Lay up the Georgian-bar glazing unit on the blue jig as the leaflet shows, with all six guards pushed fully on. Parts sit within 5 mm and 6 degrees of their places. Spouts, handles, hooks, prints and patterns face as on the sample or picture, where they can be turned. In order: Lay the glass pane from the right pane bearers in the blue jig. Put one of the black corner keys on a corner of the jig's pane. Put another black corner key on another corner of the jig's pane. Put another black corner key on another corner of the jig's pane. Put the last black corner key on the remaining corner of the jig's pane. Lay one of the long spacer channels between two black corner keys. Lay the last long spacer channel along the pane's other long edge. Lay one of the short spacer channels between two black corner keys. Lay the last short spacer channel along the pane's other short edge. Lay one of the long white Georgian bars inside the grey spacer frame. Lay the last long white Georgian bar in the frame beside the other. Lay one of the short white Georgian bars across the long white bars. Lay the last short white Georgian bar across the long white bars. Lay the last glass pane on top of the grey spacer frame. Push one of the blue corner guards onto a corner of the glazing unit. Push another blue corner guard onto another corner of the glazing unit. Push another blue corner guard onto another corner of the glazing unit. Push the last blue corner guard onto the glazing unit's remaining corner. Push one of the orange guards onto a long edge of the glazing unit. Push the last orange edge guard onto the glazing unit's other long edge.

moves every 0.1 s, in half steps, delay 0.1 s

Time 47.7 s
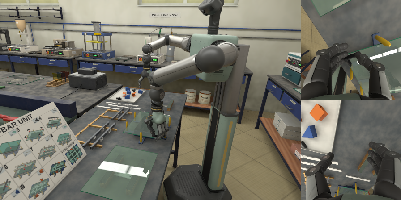C520 R495615636500600499599500516089t500445645i523553647m500552647r477552647e540521689 L513630466503600500424502565016t500519645i523485646m500486646r477478647e557523422

R500498500t500503500i500498500m500499500r500499500 Lt500498499i500499500m500499500r500505499
R493498500t500507500i500495500m500496500r500495500 Lt500499500i500499500r500501500
R480498501t500510500i500491500m500492500r500492500 Lt500499500r500499500
R464500502t500510500i500489500m500490500r500489500 Lt500501500
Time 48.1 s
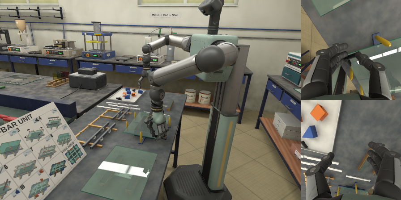C520 R494615636501600499599500516083t500449645i523550647m500550647r477550647e539520688 L513630466502600500424502565018t500520645i523484646m500485646r477477648e557523422

R449502503500498500500t500508500i500489500m500489500r500489500 Li500499500m500499500
R434506503t500506500i500489500m500489500r500489500 Lt500501500i500498500m500498500r500499500
R424510503501498498500t500505500i500488500m500489500r500489500 L501498498t500504500i500496500m500496500r500496500
R423514505501498498500t500506500i500488500m500489500r500488500 L501494498t500507499i500492500m500492500r500494499
